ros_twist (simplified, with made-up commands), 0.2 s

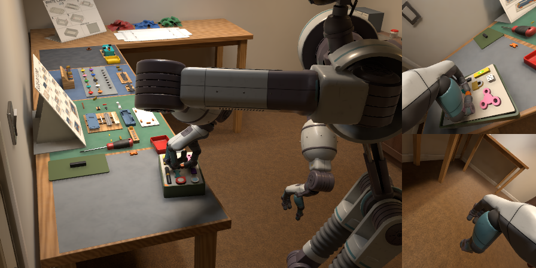R 74 -415 515, 0 -1 -100, 50 -86 1, 60, tips 21 18 153, 30 98 155, 6 98 154. L 523 -90 894, 0 4 -100, -88 -47 -2, 2, tips 24 -39 134, 27 -68 135, 9 -56 78. Base. Camera 362 1173 1676, 7 -89 -45, -100 -9 2

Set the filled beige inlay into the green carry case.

right_twist: {linear: {x: 0.000, y: 0.000, z: 0.000}, angular: {x: 0.00, y: 0.00, z: 0.00}}
right_gripper: {position: 0.060}
right_thumb: {thumb_x: 0.000, thumb_y: 0.000, thumb_z: 0.000}
right_index: {index_x: 0.000, index_y: 0.000, index_z: 0.000}
right_middle: {middle_x: 0.000, middle_y: 0.000, middle_z: 0.000}
left_twist: {linear: {x: -0.003, y: -0.004, z: -0.025}, angular: {x: 0.08, y: -0.04, z: 0.00}}
left_gripper: {position: 0.000}
left_thumb: {thumb_x: 0.000, thumb_y: 0.000, thumb_z: 0.000}
left_index: {index_x: 0.000, index_y: 0.000, index_z: 0.000}
left_middle: {middle_x: 0.000, middle_y: 0.000, middle_z: 0.000}
cmd_vel: {linear: {x: 0.000, y: 0.000}, angular: {z: 0.00}}
